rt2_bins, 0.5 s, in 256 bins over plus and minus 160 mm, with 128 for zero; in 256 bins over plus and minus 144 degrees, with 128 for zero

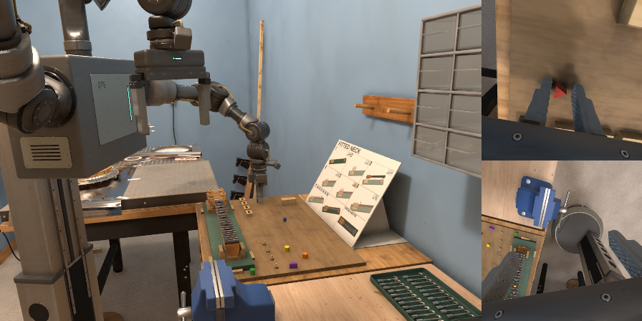R 382 -280 1343, 0 0 -100, -70 -72 0, 110. L 458 519 911, 0 0 -100, 26 -96 0, 26. Base. Camera 577 -877 1417, -13 96 -23, 99 13 -4

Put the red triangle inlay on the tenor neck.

0 128 128 128 128 128 128 0 128 128 128 128 128 128 255 128 128 128
